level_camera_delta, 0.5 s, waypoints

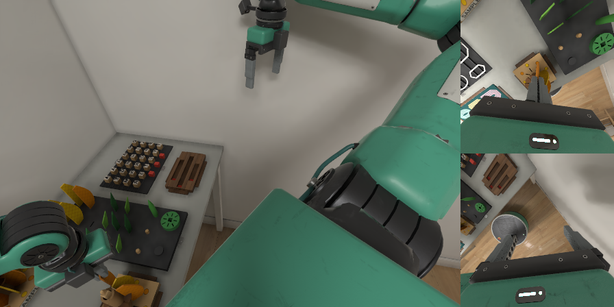R 91 252 546, 0 100 0, 67 0 74, 110. L -286 510 132, 0 100 0, 83 0 56, 2. Base. Camera 655, 0 71 70, 100 0 0

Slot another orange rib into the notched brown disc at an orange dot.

R500500500500500500500 L502504495500500500498 B500500500
